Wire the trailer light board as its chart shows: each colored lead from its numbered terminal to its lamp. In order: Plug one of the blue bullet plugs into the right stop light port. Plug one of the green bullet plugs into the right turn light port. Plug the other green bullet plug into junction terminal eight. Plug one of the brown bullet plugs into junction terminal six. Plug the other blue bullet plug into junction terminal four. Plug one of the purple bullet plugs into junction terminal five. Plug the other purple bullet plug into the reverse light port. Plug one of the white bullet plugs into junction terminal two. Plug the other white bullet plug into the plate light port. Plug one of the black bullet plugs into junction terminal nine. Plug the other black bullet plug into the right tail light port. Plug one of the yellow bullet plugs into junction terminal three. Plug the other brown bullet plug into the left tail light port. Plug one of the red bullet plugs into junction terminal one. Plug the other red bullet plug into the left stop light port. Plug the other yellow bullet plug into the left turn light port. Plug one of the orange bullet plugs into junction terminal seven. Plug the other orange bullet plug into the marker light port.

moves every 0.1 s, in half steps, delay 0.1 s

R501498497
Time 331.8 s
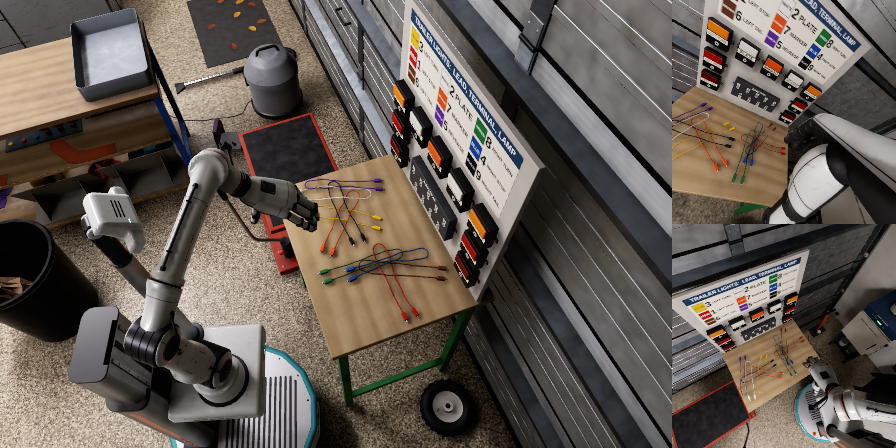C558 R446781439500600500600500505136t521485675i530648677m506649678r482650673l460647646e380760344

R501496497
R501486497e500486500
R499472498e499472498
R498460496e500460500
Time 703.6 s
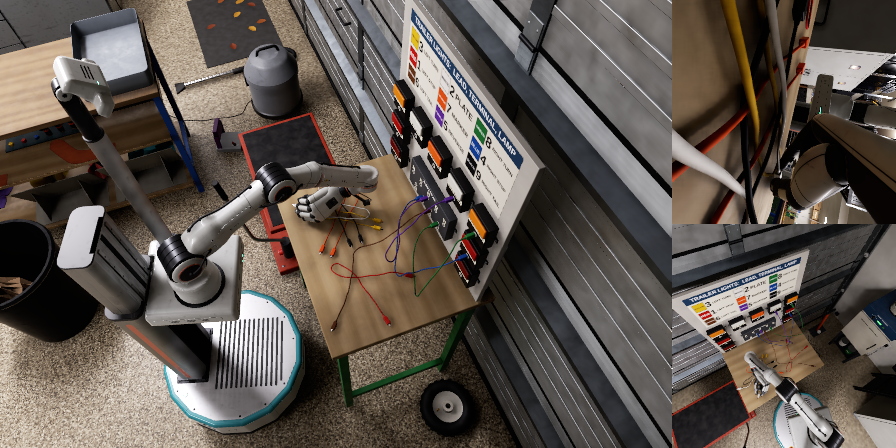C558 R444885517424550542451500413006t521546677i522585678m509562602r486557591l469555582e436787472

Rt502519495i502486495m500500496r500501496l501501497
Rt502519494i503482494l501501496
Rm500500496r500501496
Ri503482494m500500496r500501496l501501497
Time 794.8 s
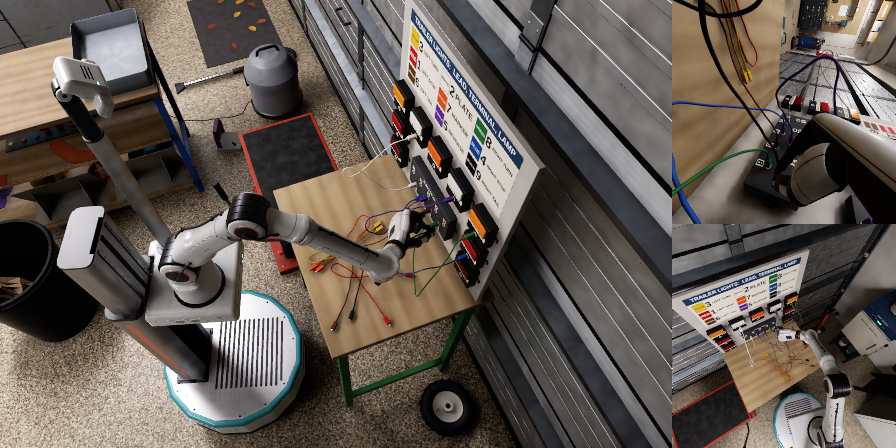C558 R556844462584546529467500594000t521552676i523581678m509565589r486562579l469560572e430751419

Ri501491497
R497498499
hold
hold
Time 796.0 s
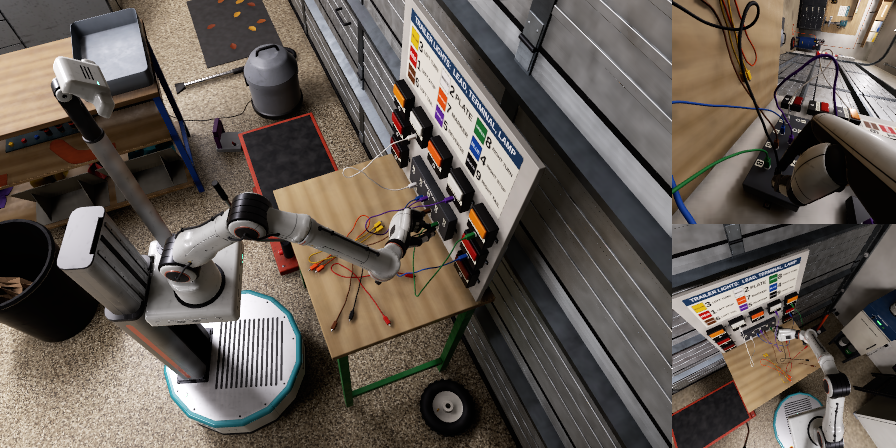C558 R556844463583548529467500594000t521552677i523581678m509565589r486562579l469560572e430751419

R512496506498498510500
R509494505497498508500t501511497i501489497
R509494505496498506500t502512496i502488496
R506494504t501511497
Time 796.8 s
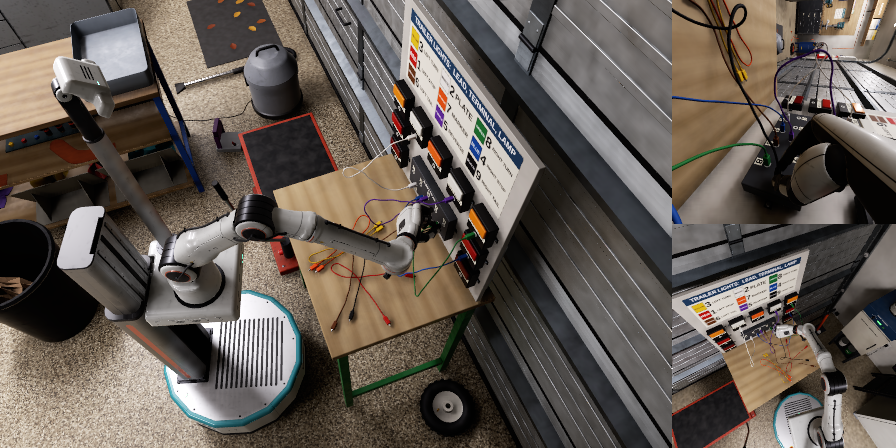C558 R560843465578555530464500593000t521552677i523581678m509565589r486562579l469560572e433754421

hold
Rt501514496i502486495
Rt502517495i503483494
Rt502519494i503481493
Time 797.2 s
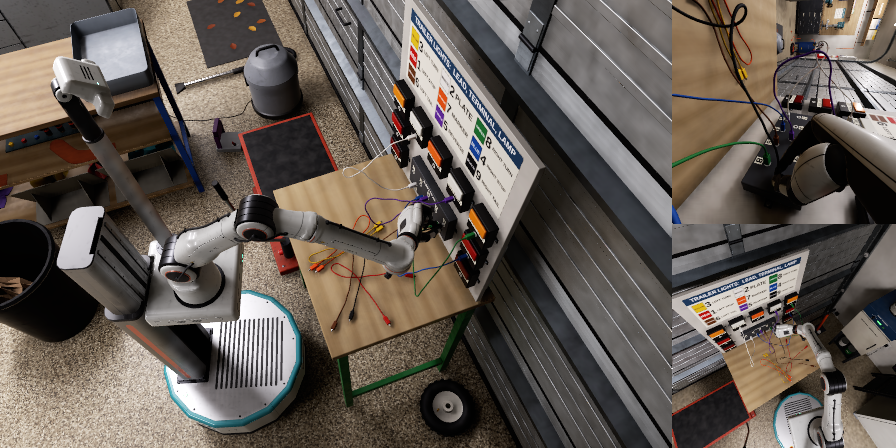C558 R561843465578555530465500593000t521552677i523581678m509565589r486562579l469560572e434755421

Rt502521493i503479492
Rt503524492i504477491
Rt502525491i504476490
hold
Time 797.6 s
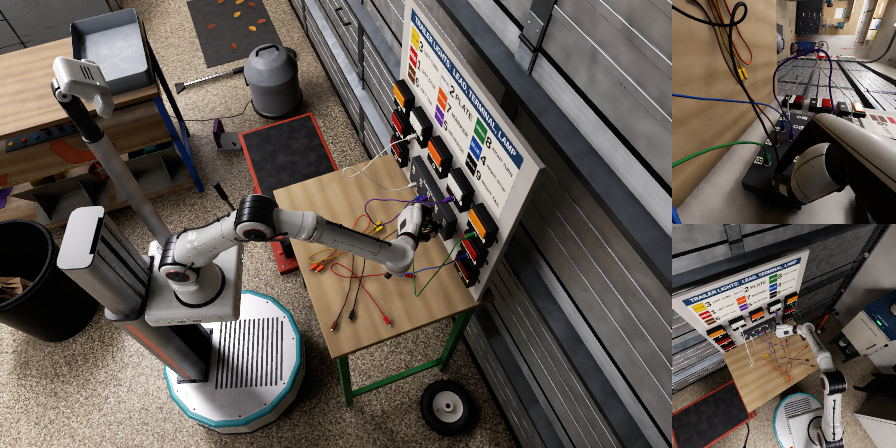C558 R561843465578555530465500594000t521553677i523580678m509565589r486562579l469560572e434755421

R501496502t503525491
R503498501i505475490
hold
R505500502
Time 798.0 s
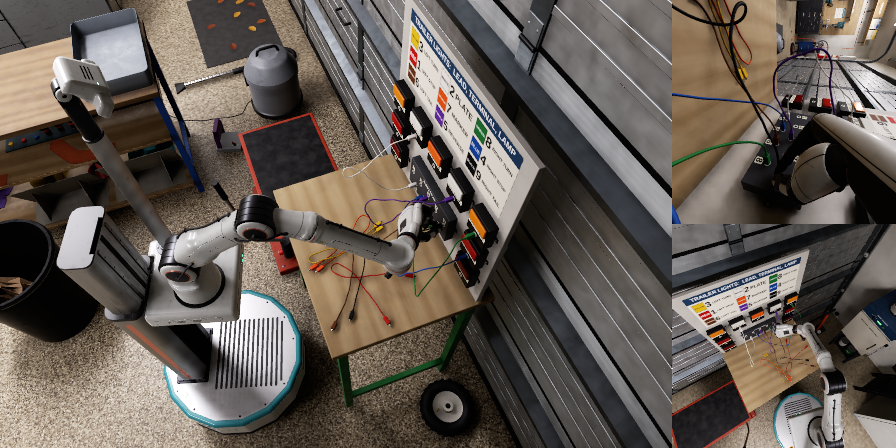C558 R561843465578555529465500594000t522553677i524580678m509565589r486562579l469560572e434755421

R506500504
R510500506
R512500506
R512500507
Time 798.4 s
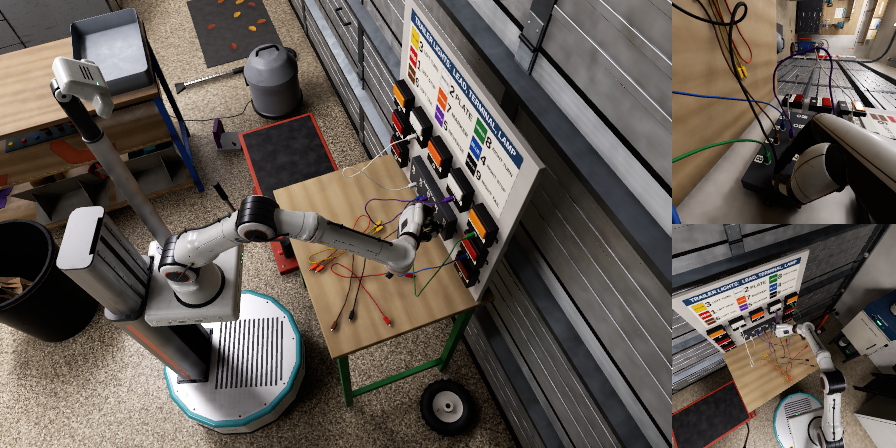C558 R562843466578555529465500594000t522553677i526580678m509565589r486562579l469560572e434756421

R514500506
R514500506
hold
hold
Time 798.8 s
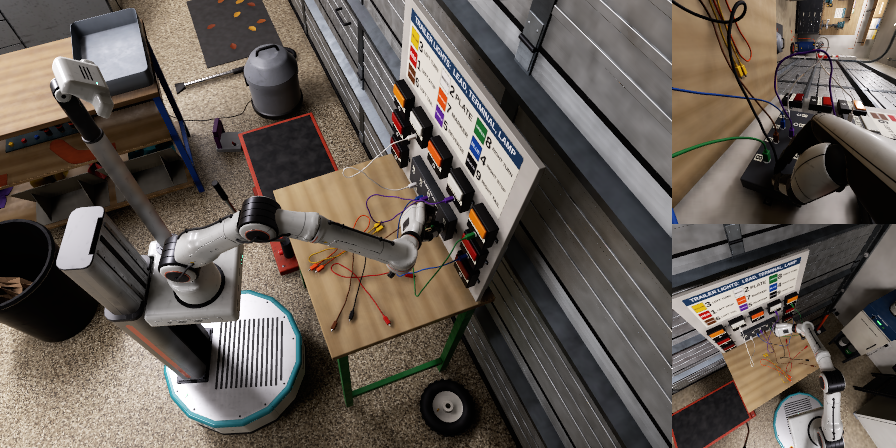C558 R563843466578555530464500593000t522553677i526580678m509565589r486562579l469560572e435757421

hold
R501500502
R496500500
R493500499
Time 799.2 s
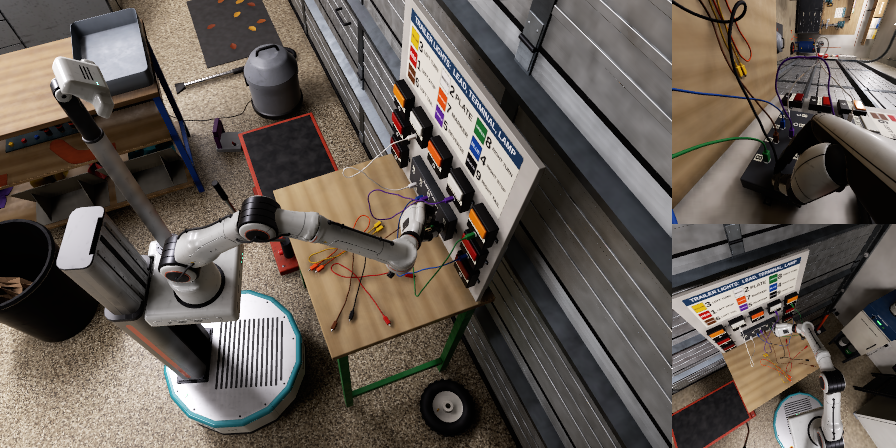C558 R563843466578555529465500594000t522553677i526580679m509565589r486562579l469560572e435756421

R493500499
R493500499
hold
hold
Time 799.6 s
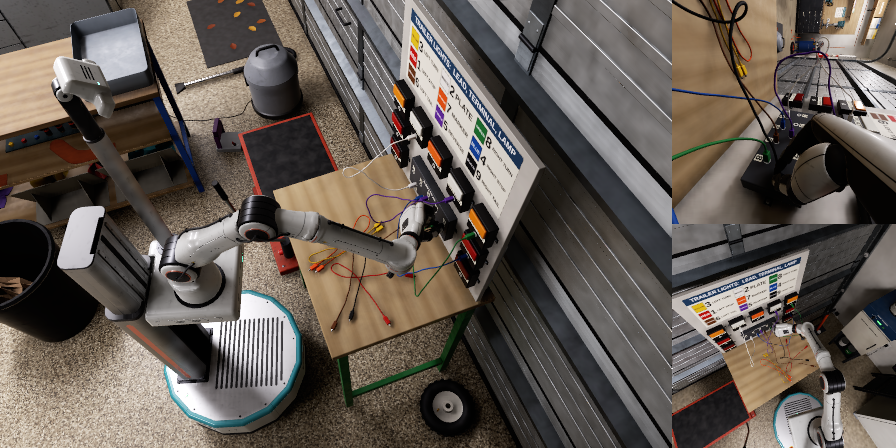C558 R563843466578555529465500594000t521553677i526580679m509565589r486562579l469560572e435756421

hold
hold
hold
hold
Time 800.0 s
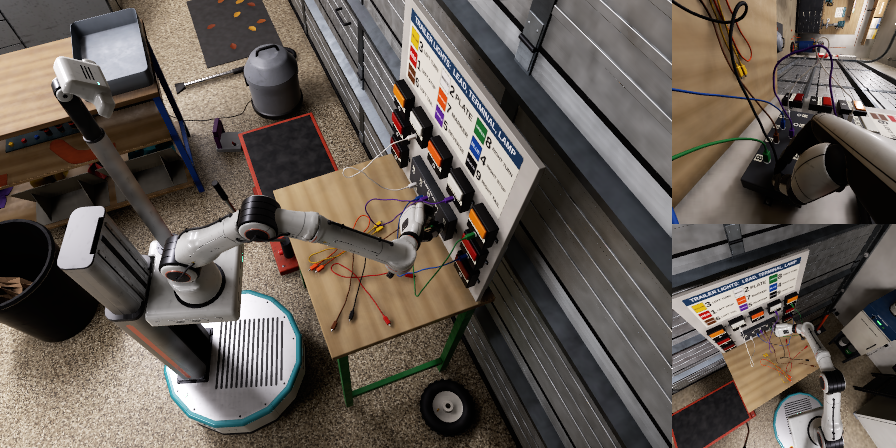C558 R563843466578555529465500594000t521553677i526580679m509565589r486562579l469560572e434756421

hold
hold
hold
hold
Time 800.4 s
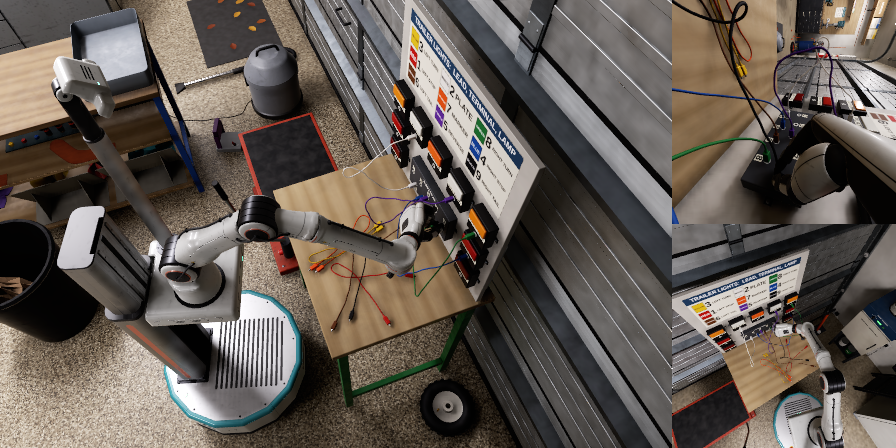C558 R563843466578555529465500594000t521553677i526580679m509565589r486562579l469560572e434756421

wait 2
R496498500t502516494i500483493m500498504r500499502l501498503
Rt501502498i499497497m500499508r500497508l501498504
Rt500493500i498506500m500497512r500495510l501498507
Rt501493500i498508500m500499507r500497510l501498505
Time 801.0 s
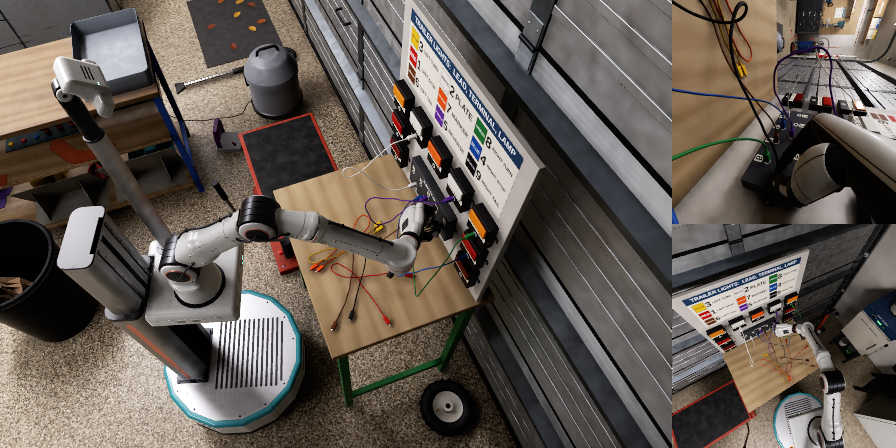C558 R563844466578555529465500594000t521551676i525581678m509563595r486559584l469558575e435756421

R492496497t501493501i497508501m500500503r500499507l500499503
R472490487t500497500i498504500m500500503r500500503l500500502
R449482472i499500500m500499505r500500502l500500502
R439478447t500501500l501500502
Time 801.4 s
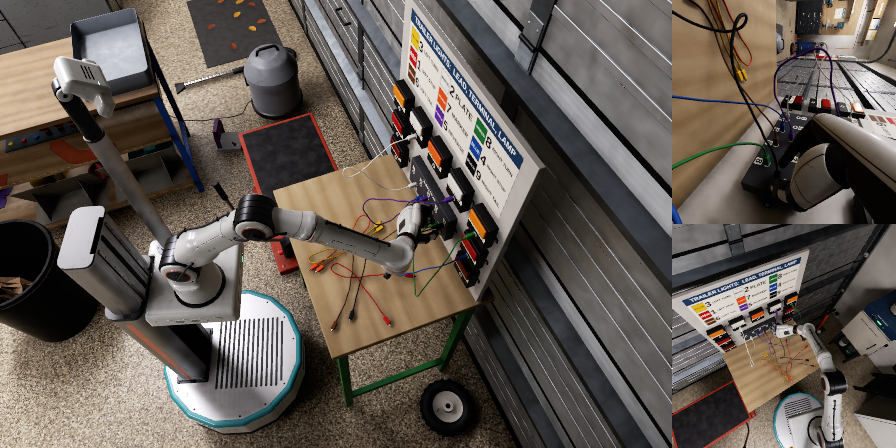C558 R559843464578555530465500594010t521544677i522589678m509562602r486557593l469556580e433754420

R441482424m500501503l501500502
R443490410501498502500l501500503
R443494405500500504500
R445496422500512509500l500499502
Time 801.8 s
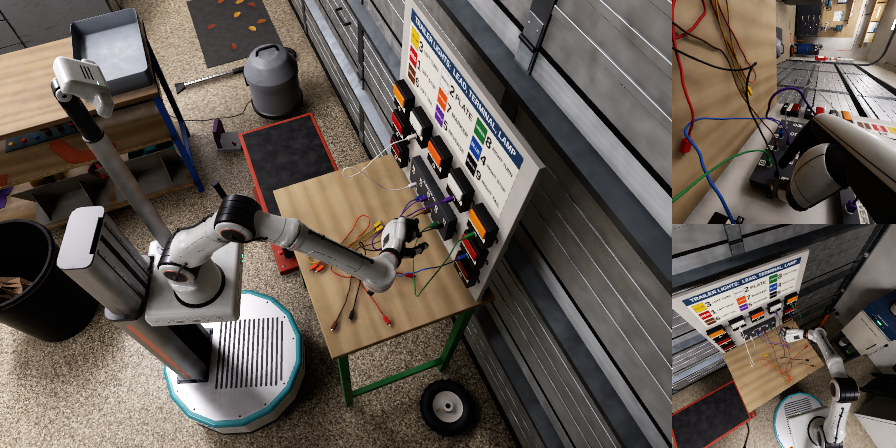C558 R546839448578555530465500593008t521545677i522588678m509562606r486557594l470556583e424746415

R449496445500524513500
R458496465497532517500
R468496475497534517500
R472496484497536517500
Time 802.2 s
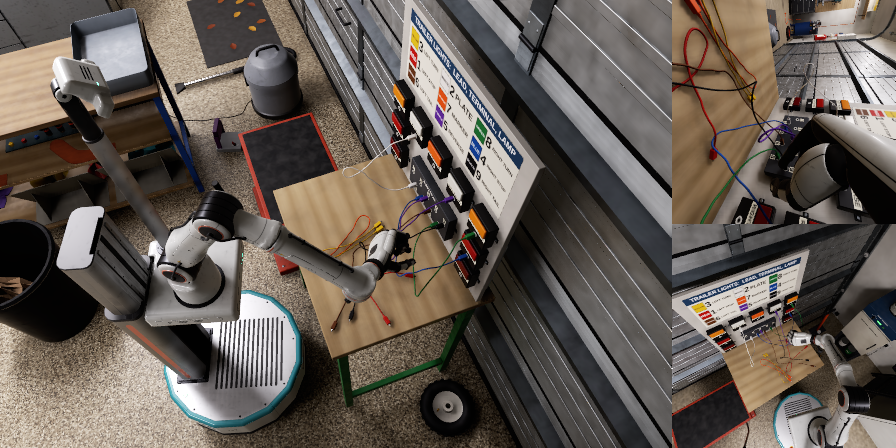C558 R536839436577562515483497598008t521545677i522588678m509562606r486557594l469555585e414738413

R472496487497536517500
R472496487496536515500
R472496487495536513500
R471496485496536511500
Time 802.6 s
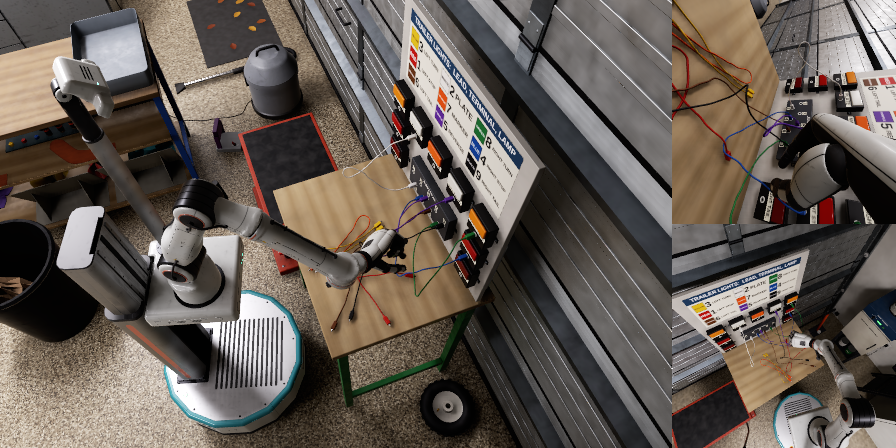C558 R530839432570571494510498600008t521545677i522588678m509562606r486557594l469555585e403732417

R471496485496538511500
R471498485498538510500
R471498485497536508500
R471500485496538506500
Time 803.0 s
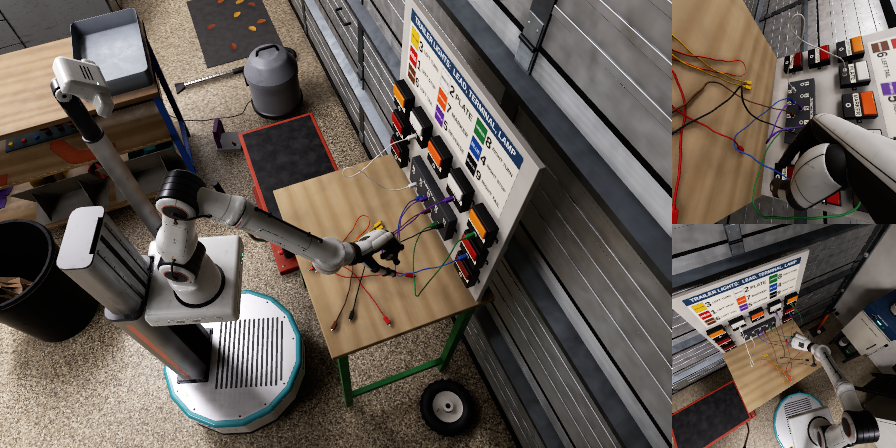C558 R524840427560576474537502593008t521545677i522588678m509562606r486557594l469555585e393728421

R472500487496538506500
R469504486496538506500
R470504483495538504500
R471506485496538502500
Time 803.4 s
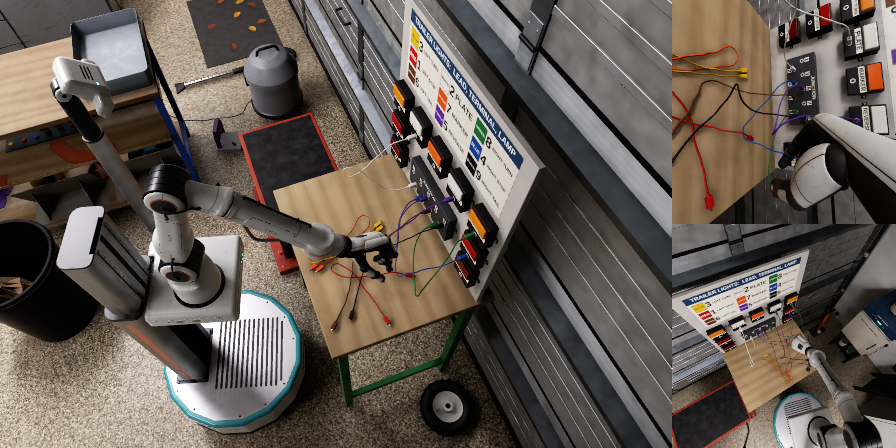C558 R517841423546578458562506578008t521545677i522588678m509562606r486557594l469555585e386726423

R472510487496538502500
R472514487495538503500
R472518487495538503500
R472520487494538501500
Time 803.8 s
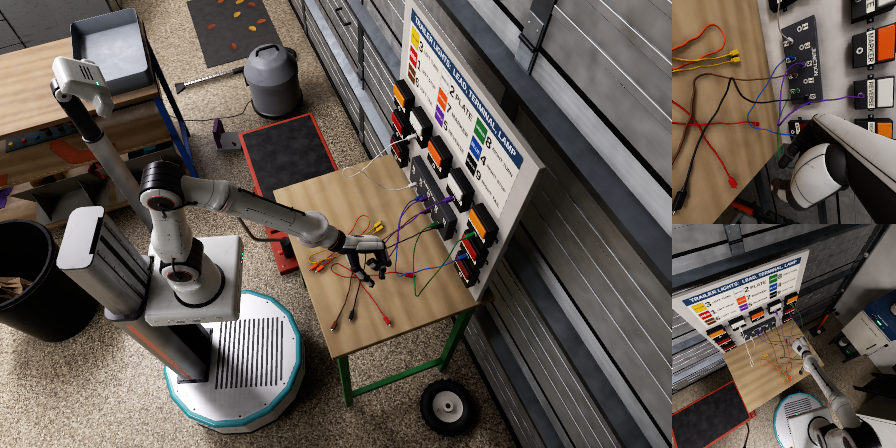C558 R510843419530577444582509557008t521545677i522588678m509562606r486557594l469555585e383725425

R474522488493538499500
R475524490491536500500
R476526492491536500500
R479528493489536496500
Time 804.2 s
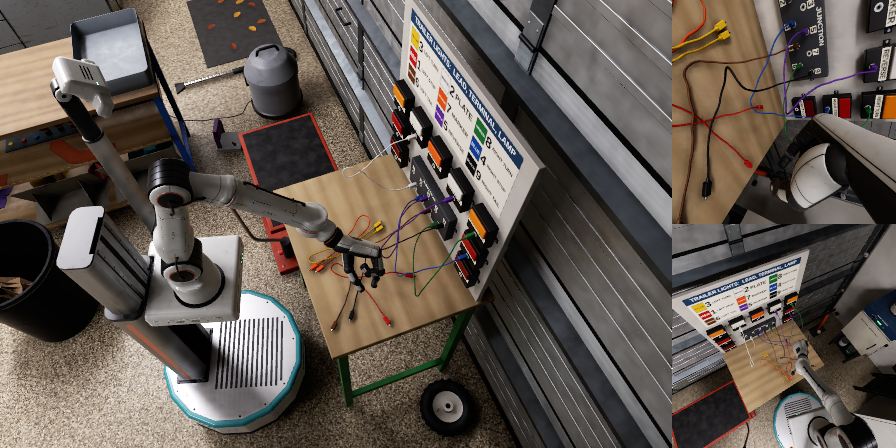C558 R503848416513575435594510531008t521545677i522588678m509562606r486557594l469555585e386726428

R480532494487538495500
R482532495487536495500
R482534495487536495500
R484534494486534494500
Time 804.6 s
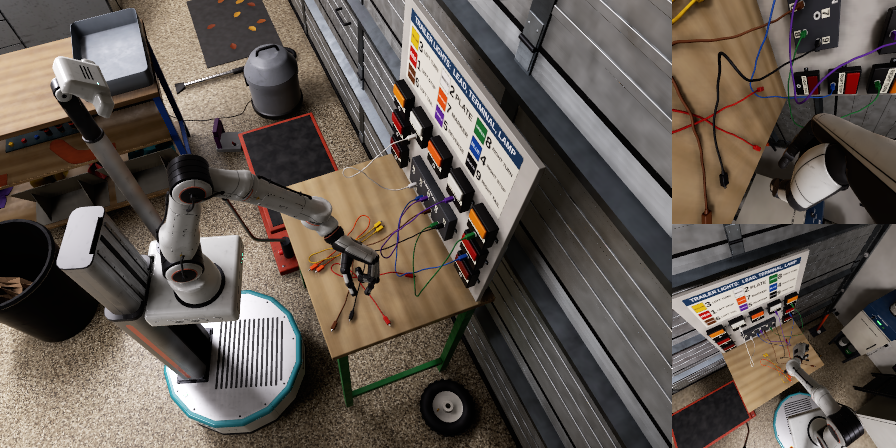C558 R498854414497569428600508503008t521545677i522588678m509562606r486557594l469555585e396729433

R484532494485532492500
R484534494483530493500
R487538495484526494500
R488548497486518498500
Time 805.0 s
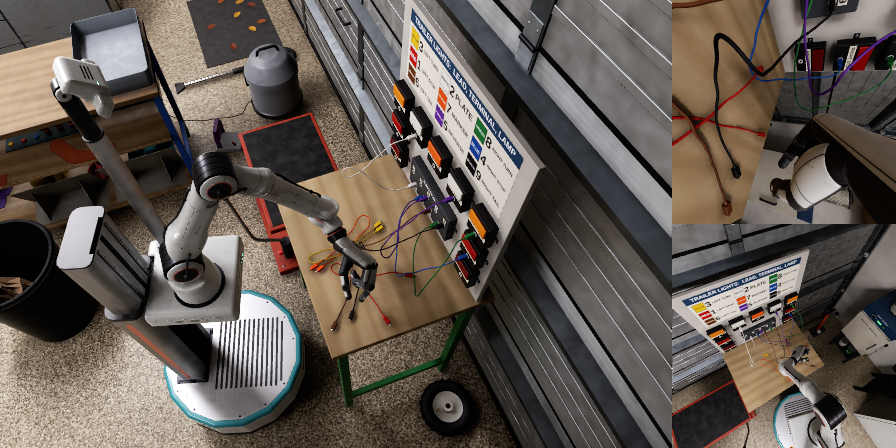C558 R494861413482562423598501479008t521545677i522588678m509562606r486557594l469555585e409736441

R488552494489512501500
R494548496494506501500
R497540499
R497522499
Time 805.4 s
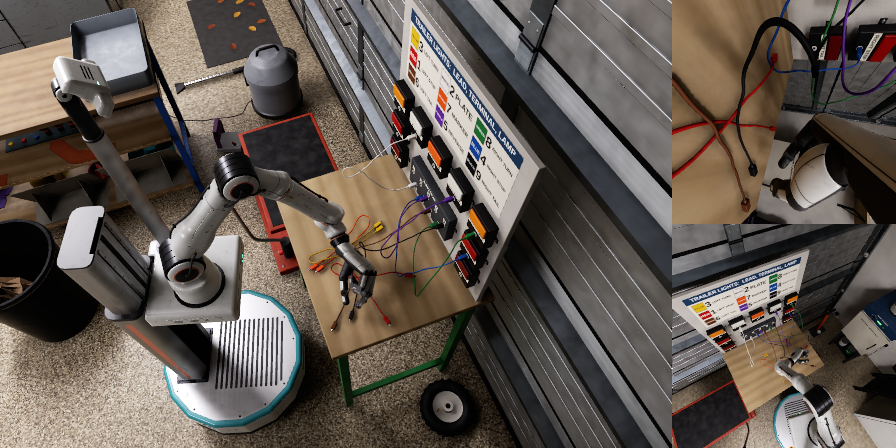C558 R492872412476557421596499470008t521545677i522588678m509562606r486557594l469555585e420745447

hold
hold
R499500498
R499500498
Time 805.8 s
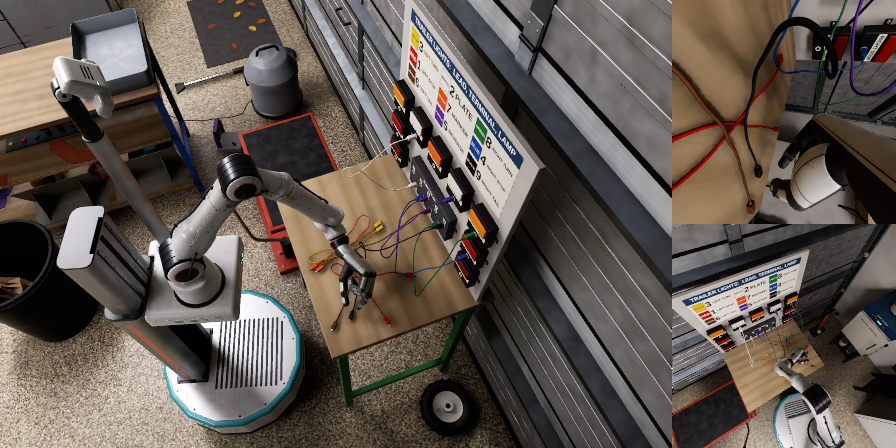C558 R492874413476557421596499471008t521545677i522588678m509562606r486557594l469555585e421747448

R496506497
R492520493498498501500
R489530492499496503500
R492530493501494502500
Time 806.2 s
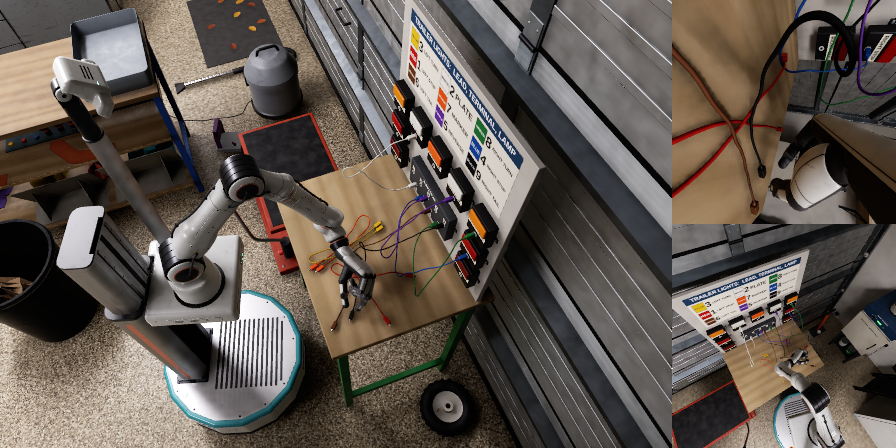C558 R491877412476556420596500472008t521545677i522588678m509562606r486557594l469555585e423748448

R496524495
R496522495
R496516497
R497510499
